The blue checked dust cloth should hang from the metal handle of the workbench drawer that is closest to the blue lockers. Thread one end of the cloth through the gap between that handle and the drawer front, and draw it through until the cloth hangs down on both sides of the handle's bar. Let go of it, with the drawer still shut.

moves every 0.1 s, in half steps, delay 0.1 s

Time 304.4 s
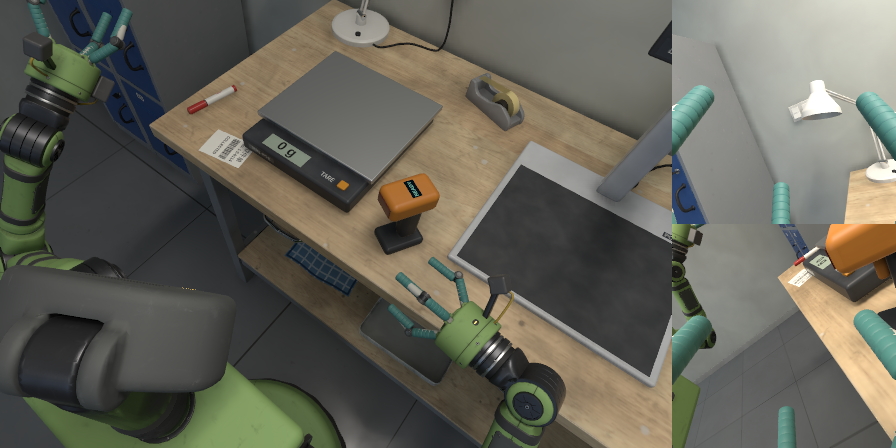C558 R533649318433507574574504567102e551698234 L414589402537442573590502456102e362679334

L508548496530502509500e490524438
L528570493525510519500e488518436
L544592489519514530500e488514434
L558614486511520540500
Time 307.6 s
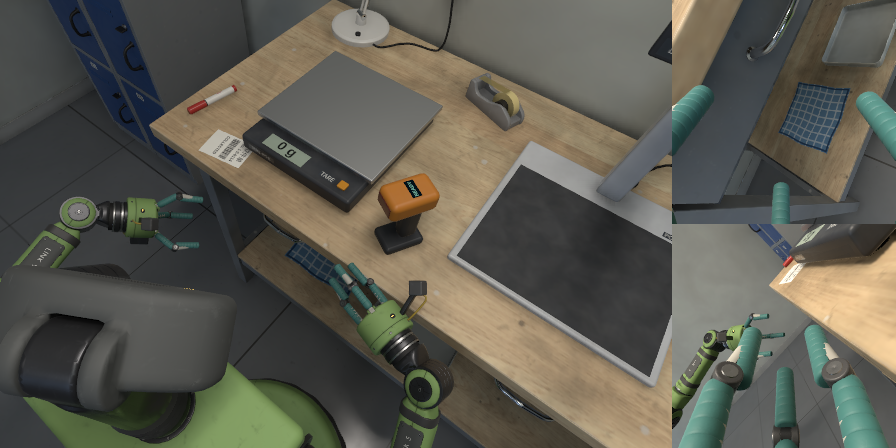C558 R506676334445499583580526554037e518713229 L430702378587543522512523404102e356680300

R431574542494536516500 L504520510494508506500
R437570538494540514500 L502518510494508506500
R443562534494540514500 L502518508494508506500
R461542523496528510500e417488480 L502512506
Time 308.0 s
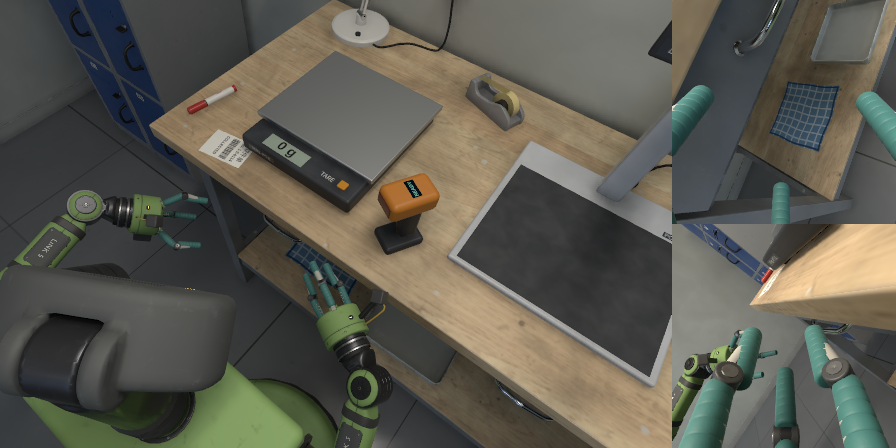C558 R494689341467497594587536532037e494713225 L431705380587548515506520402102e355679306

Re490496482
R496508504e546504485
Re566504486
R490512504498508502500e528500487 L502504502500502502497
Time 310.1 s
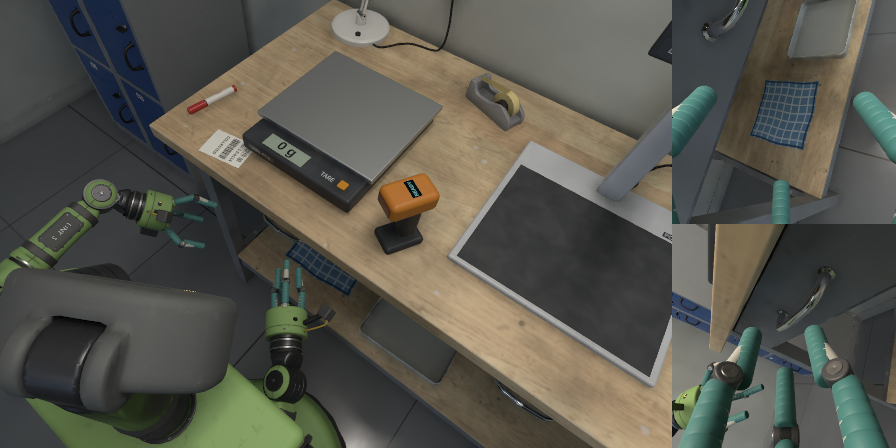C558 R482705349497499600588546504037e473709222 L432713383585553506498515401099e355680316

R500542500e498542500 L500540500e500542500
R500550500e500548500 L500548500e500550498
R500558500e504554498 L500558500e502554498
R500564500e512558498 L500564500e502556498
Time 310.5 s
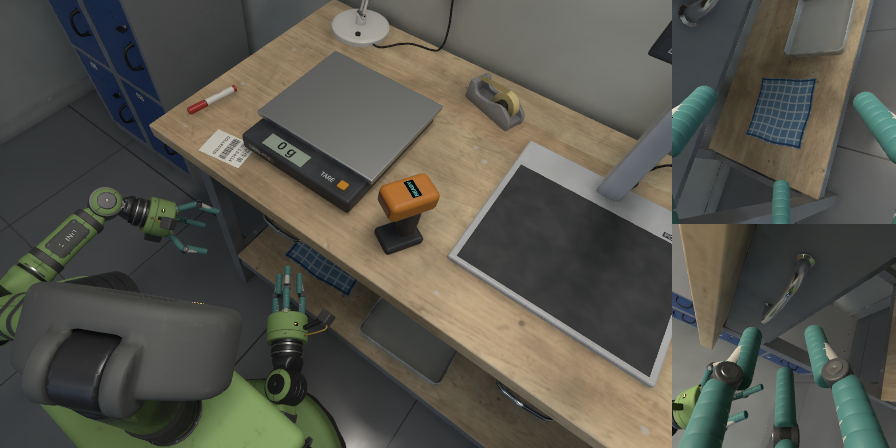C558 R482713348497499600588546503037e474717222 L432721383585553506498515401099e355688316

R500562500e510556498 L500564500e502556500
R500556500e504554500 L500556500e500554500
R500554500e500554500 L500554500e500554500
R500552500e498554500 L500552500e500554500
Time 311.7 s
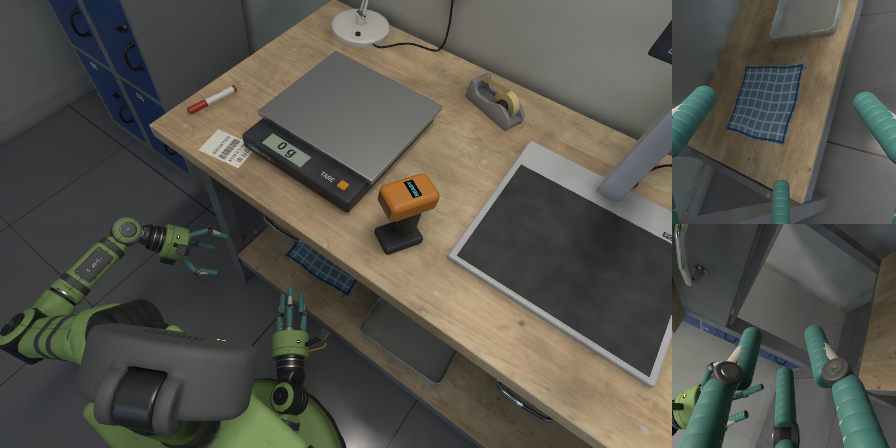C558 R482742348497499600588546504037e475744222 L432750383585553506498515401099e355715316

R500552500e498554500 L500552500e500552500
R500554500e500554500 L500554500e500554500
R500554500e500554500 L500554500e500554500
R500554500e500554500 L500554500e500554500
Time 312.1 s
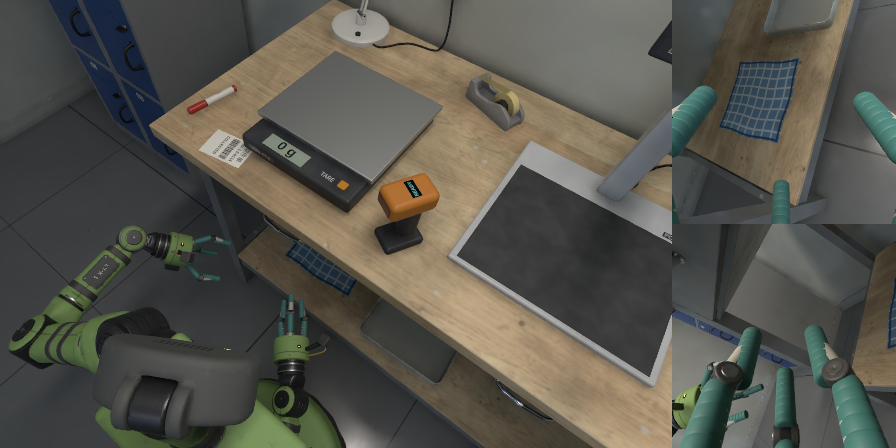C558 R482752348497499600588546504037e475754222 L432760383585553506498515401099e355725316

R500554500e500554500 L500556500e500554500
R500554500e500554500 L500554500e500554500
R500552500e498554500 L500554500e500554500
R500554500e500554500 L500554500e500554500
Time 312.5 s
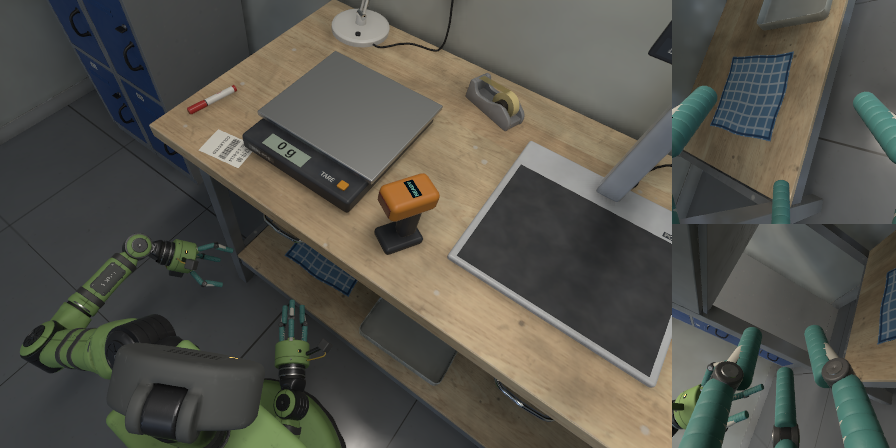C558 R482760348497499600588546504037e475763222 L432768383585553506498515401099e355734316

R500554500e498554500 L500552500e500554500
R500556500e500554500 L500554500e500554500
R500554500e498554500 L500552500e500552500
R500554500e500554500 L500554500e500554500
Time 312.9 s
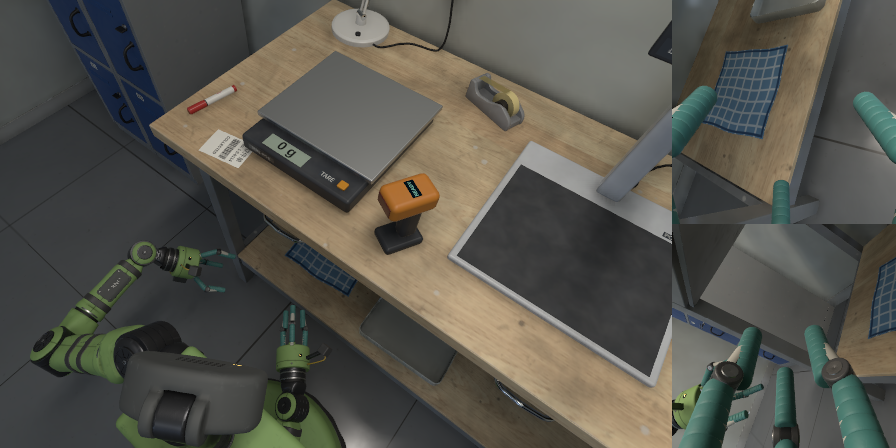C558 R482769348497499600589546504037e475772222 L432777383585553506498515401099e355743316

R500554500e500554500 L500554500e500554500
R500554500e500554500 L500554500e500554500
R500554500e498554500 L500554500e500554498
R500552500e498552500 L500552500e500554500
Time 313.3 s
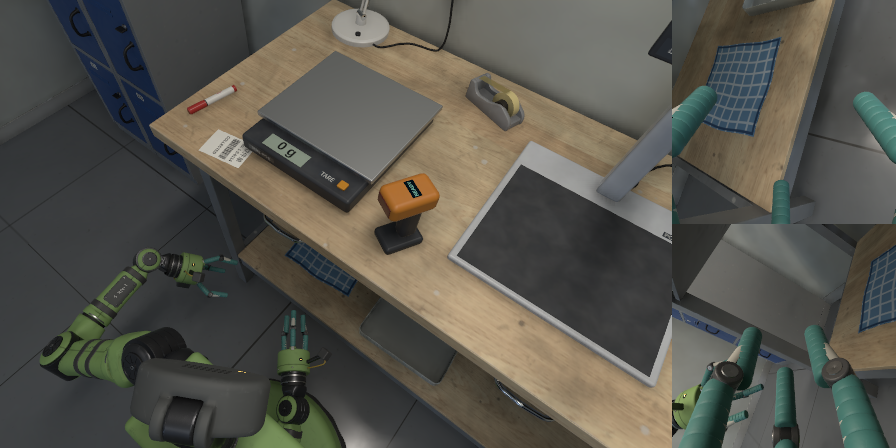C558 R482778348497499600589546504037e475781222 L432786383585553506498515401099e355752316

R500552500e500552500 L500554500e500552500
R500550500e498552500 L500552500e500550500
R500554500e500552500 L500554500e500552500
R500552500e498552500 L500552500e500552500
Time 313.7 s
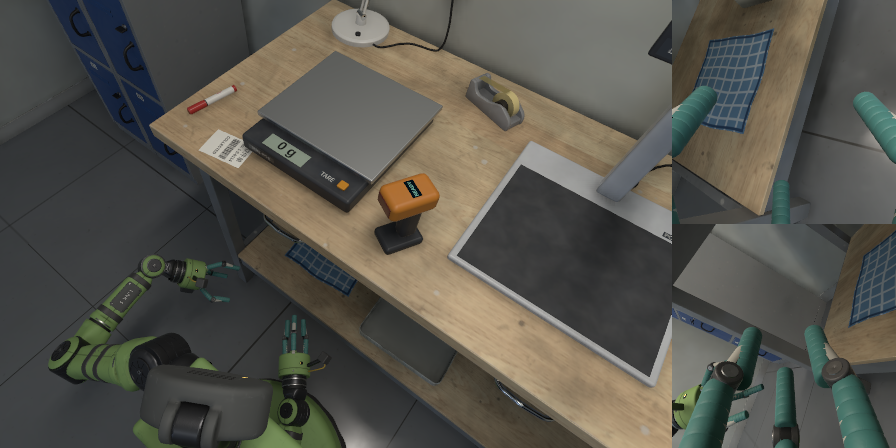C558 R482788348497499600589546504037e475790222 L432796383585553506498515401099e355761316

R500554500e500552500 L500552500e500552498
R500552500e500552500 L500552500e500552498
R500550500e498552500 L500550500e500552500
R500546500e494550500 L500546500e498550500
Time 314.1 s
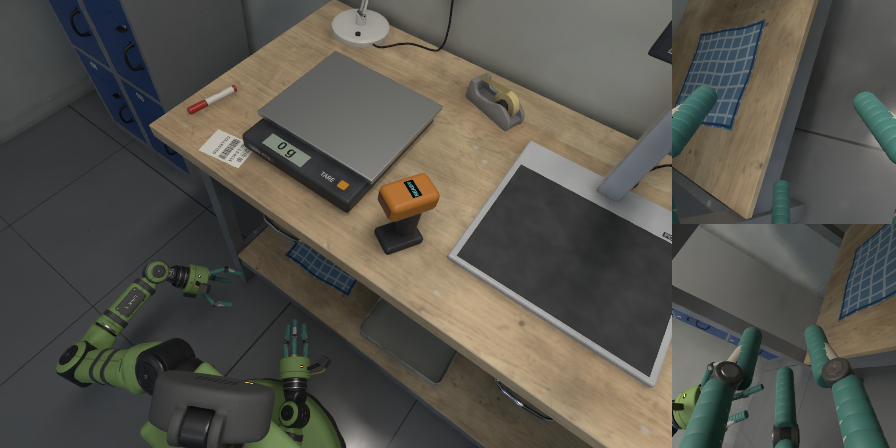C558 R482796348497499600589546504037e475799222 L432804383585553506498515401099e355770316

R500540500e488548502 L500540500e496548500
R500532500e488540502 L500532500e498540500
R500524500e494528500 L500524500e498528500
R500516500e498516500 L500516500e500516500
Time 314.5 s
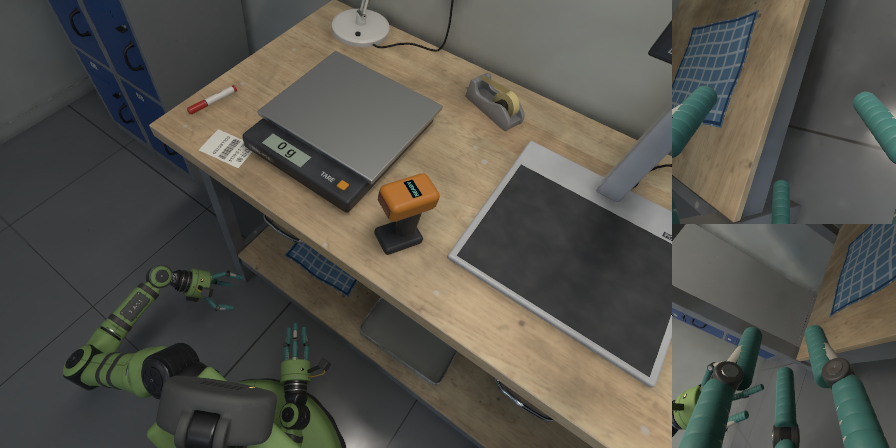C558 R482802348497499600589546504037e473806222 L432810383585553506498515401099e355777316

Re502508500
hold
hold
hold
R500504500 L500504500
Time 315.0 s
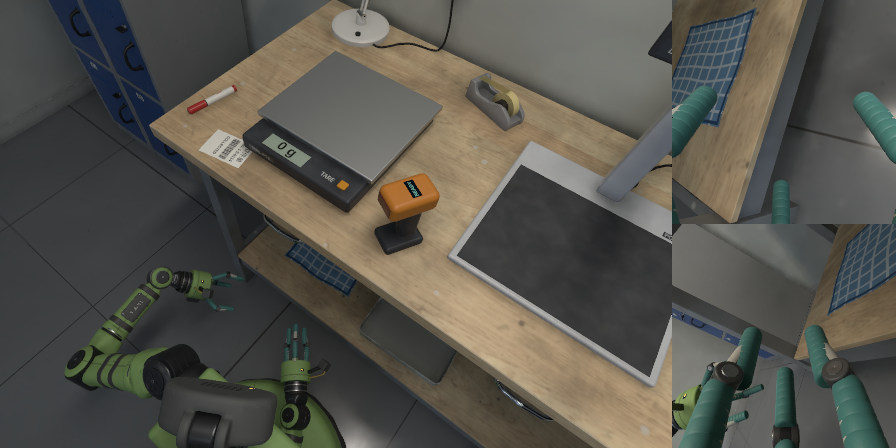C558 R482803348497499600588546504037e473807222 L432811383585553506498515401099e355778316

R500514500e500514500 L500514500e500514500
R500532500e500532500 L500532500e500532500
R500552500e504548500 L500552500e500548498
R500564500e510556498 L500564500e502556498
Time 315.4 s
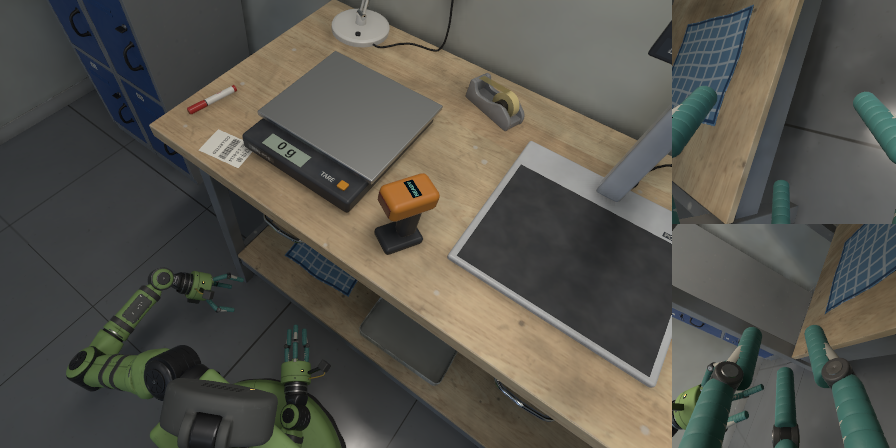C558 R482807348497499600588546504037e474811222 L432815383584553506498515401099e355782316

R500562500e508556498 L500562500e502556498
R500558500e506554498 L500558500e502554500
R500550500e500552500 L500550500e500552500
R500538500e488548502 L500538500e498548500
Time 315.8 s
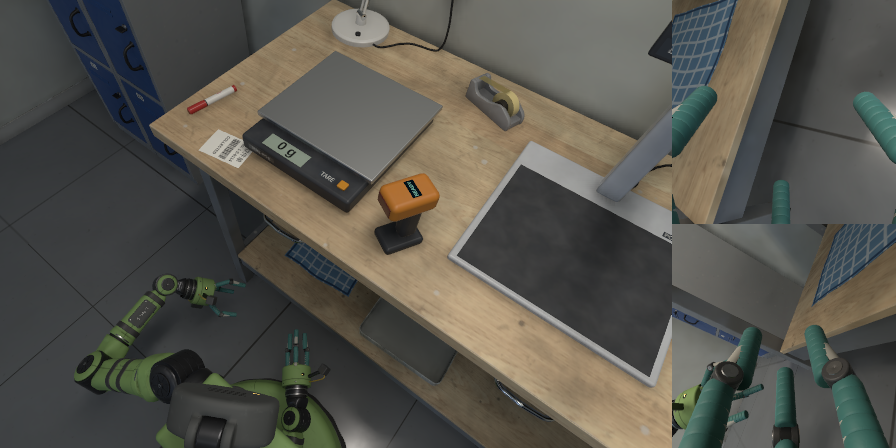C558 R482818348497499600589546504037e475820222 L432826383585553506498515401099e355791316

R500522500 Le496530500
L500508500
hold
hold
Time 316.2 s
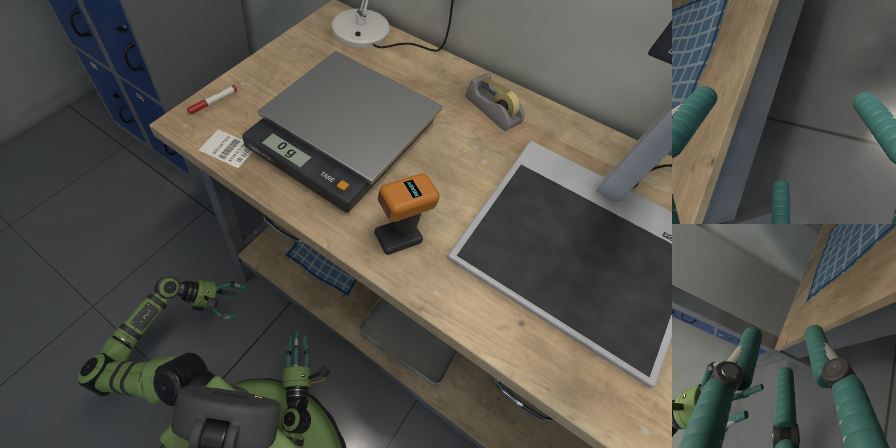C558 R482820348497499600589546504037e473824222 L432828383585553506498515401099e355795316

L533502525502500514500
L565500548503502528500
L594498568503504540500
L594498570503504542500
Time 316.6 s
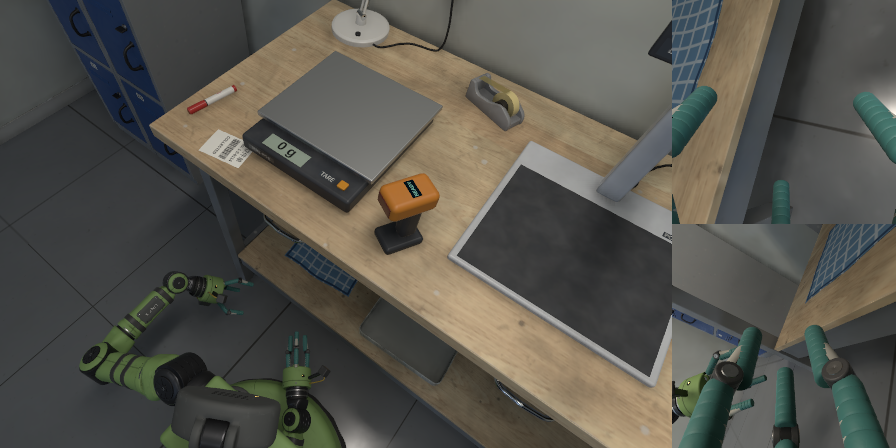C558 R482820348497499600589546504037e473824222 L441828389578563505494515401099e356789329

L574498558505502534500
R500500500 L549498543505500524500
L533500527502500516500
L527500521502500512500e525452551
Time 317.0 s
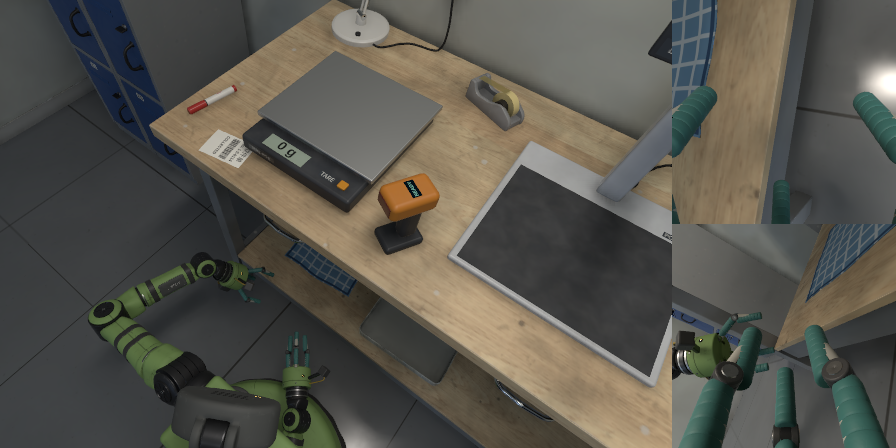C558 R482820348497499600589546503037e473824222 L451828397566575505490516402099e361774350

L525500521500500512500
L523500521502500510500
L523500521502500512500
L533500527502500514500
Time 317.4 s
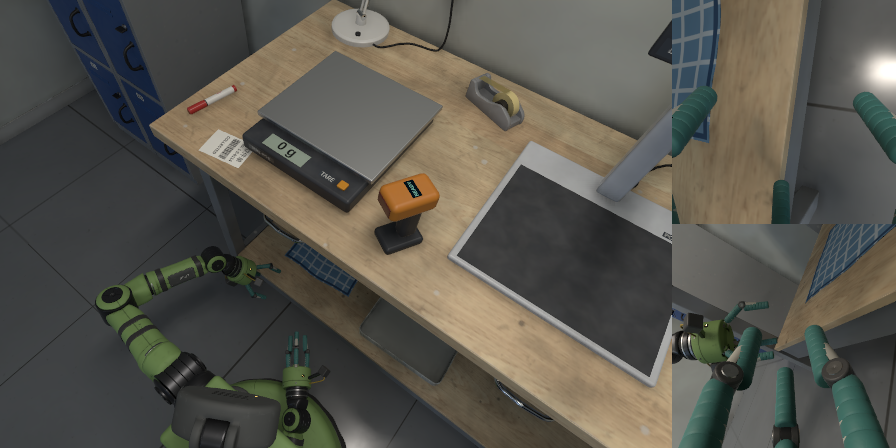C558 R482820348497499600588546503037e473824222 L455828400561579506489516402099e365772355

L547500537503500520500e577594534
L563498546503502526500e611604545
L578498558503502534500e644588560
L590496566503502538500e668554570
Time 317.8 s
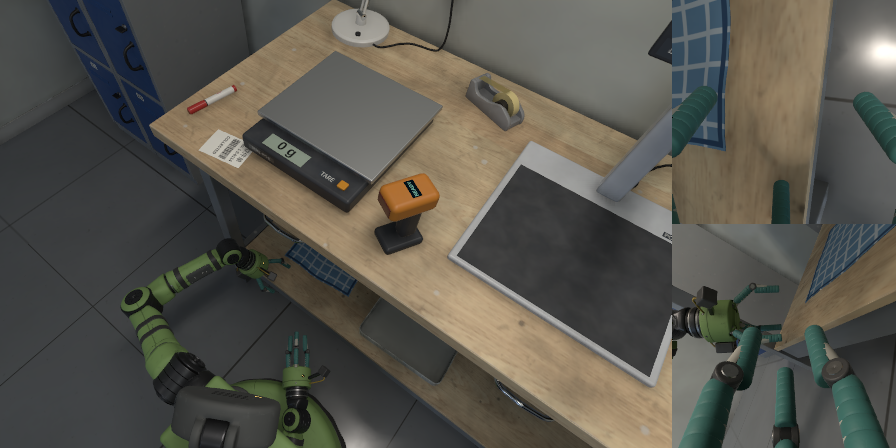C558 R482820348497499600589546503037e473824222 L464828408550587506486515402099e381788362

L596494571505502542500
L598490573505504544500
L576490558505504534500
L545492535505502520500
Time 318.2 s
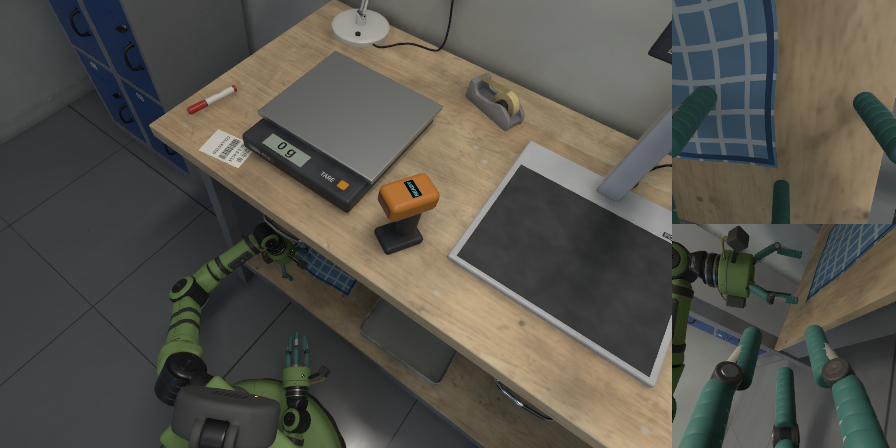C558 R482820348497499600588546503037e473824222 L480827419528596507481513403099e411789373

hold
hold
hold
L500500500500500500500
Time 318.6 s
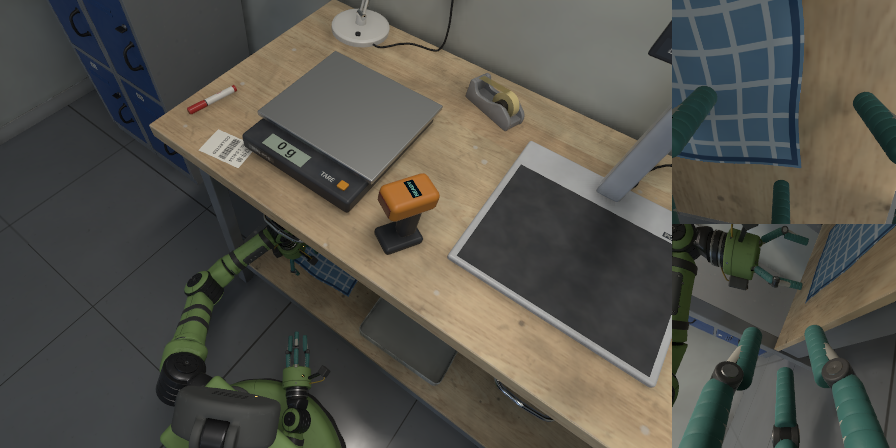C558 R482820348497499600588546504037e473824222 L482827421525597508481513403099e414788374

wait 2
L513520532500510500500
L528542565500518500500
L536556581500524500500
L534558575500522500500
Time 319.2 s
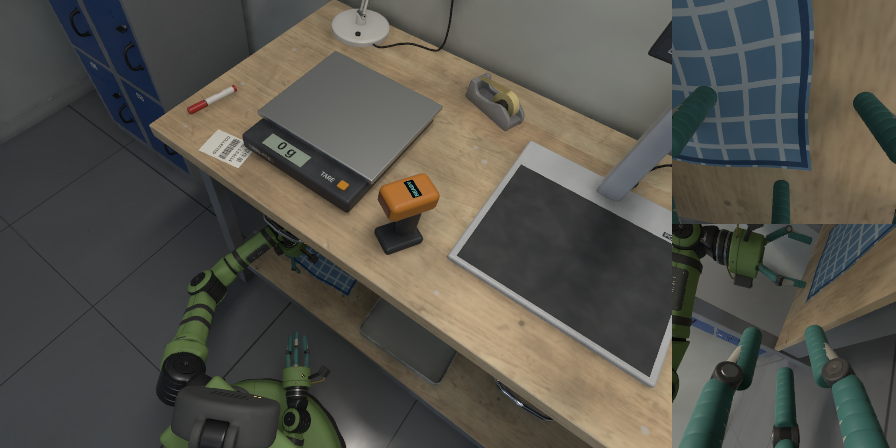C558 R482820348497499600589546504037e473824222 L485831427525597506475513404099e424785375

L525552555502516500500
L517548536
L508536518
L504520508502500500486
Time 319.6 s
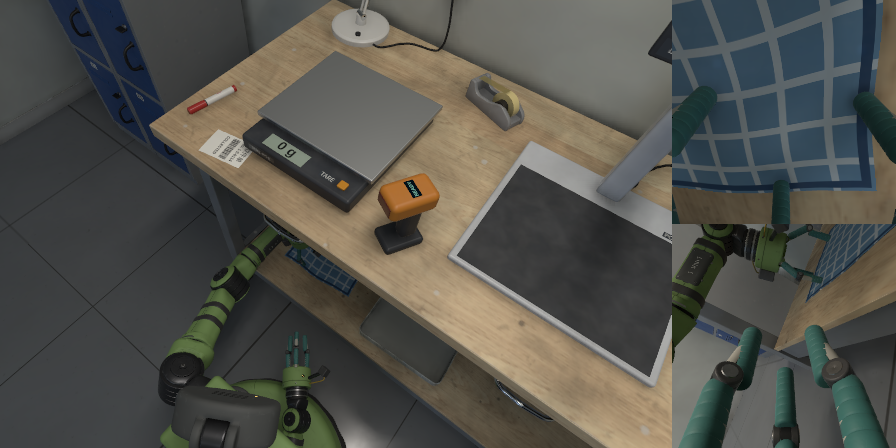C558 R482820348497499600588546503037e473824222 L489839436526597504466512407099e437780375

L498508502
L494506500500500500490
L490508498500500500490
L486506496500498500490
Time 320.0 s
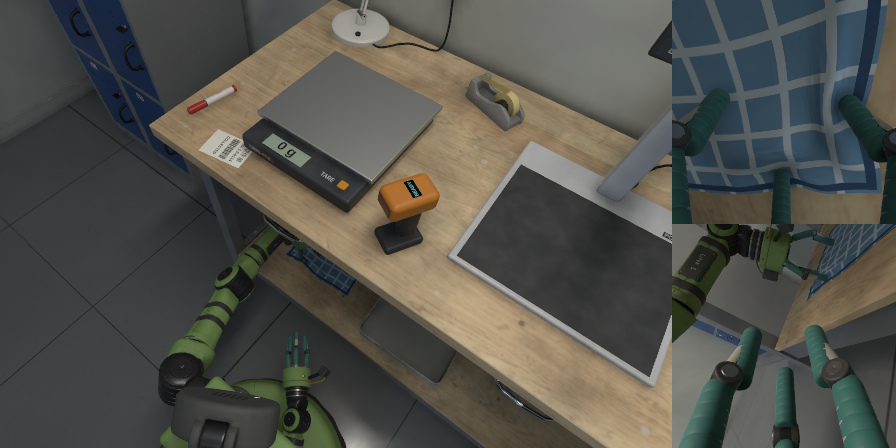C558 R482820348497499600588546504037e473824222 L489839436526597504466513407087e437780375

L484504496500498500490
L486506496498500500490
L486506496498500500490
L486506496498500500490
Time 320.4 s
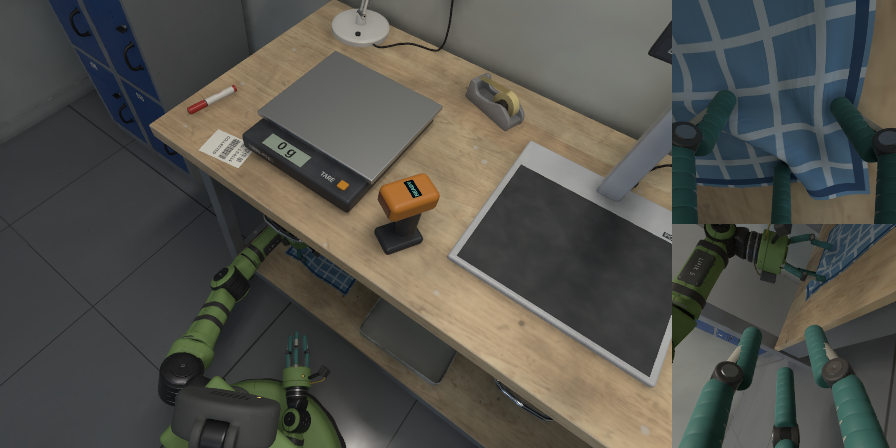C558 R482820348497499600589546504037e473824222 L487839436525597505466513407073e434781375

L488508496500500498490
L486510496500500500490
L488512496498500500490
L486514496498498500490
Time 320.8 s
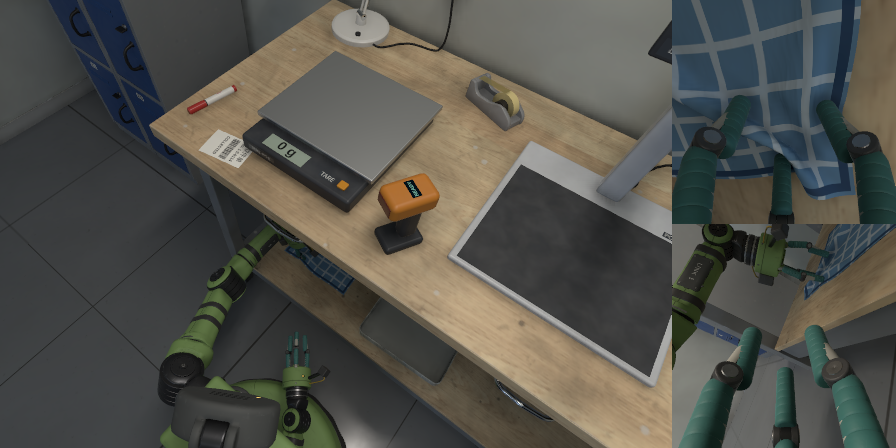C558 R482820348497499600589546504037e473824222 L485838436526596505466514407057e431782375

L486516496498498500490
L488518496498500500490
L488520496498500502490
L492520494498500502490
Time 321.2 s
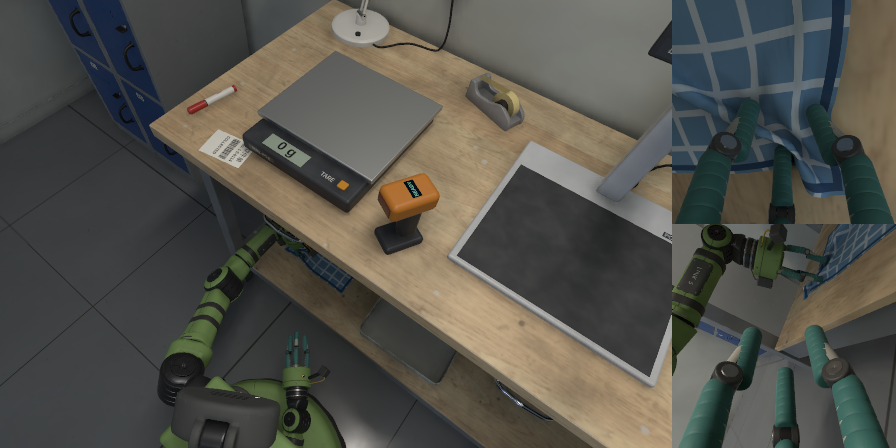C558 R482820348497498600589546504037e473824222 L484838436526596505466514407035e429783375

L494520496498500502490
L496518496498500500490
L496518496498500500490
L498516498498498500491
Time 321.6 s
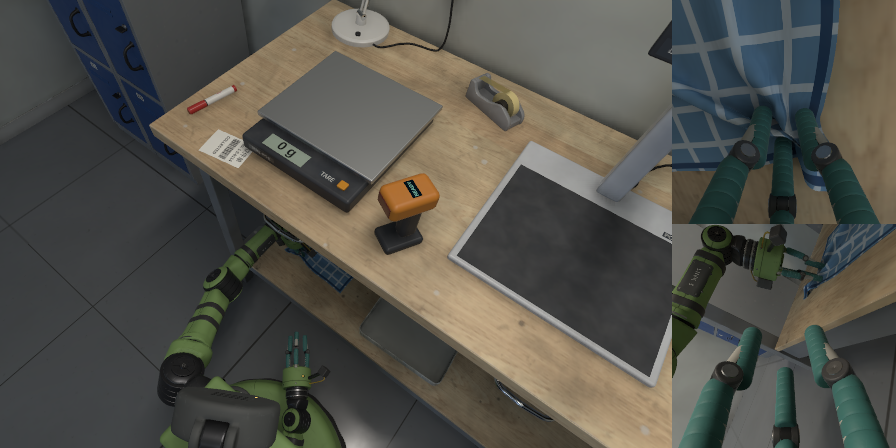C558 R482820348497498600589546504037e473824222 L483838436526596505466514407015e429783375

L498516498498498500493
hold
hold
L489484476
